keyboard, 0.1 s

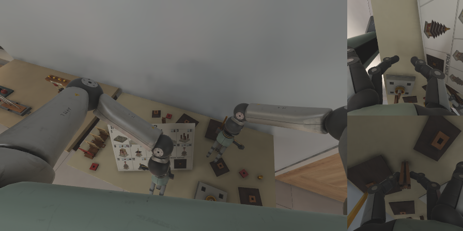R 270 778 328, 0 100 0, -63 0 -77, 15, tips 0 -17 145, 23 103 129, 0 16 146, -23 102 129. L -50 735 141, 0 100 0, 34 0 94, 25, tips 0 22 145, 23 -103 129, 0 -21 147, -23 -102 129. Base. Camera 848, 0 82 57, 100 0 0

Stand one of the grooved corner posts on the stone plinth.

R> f1 x15 thumb 0 5 -2 middle 0 -6 -4
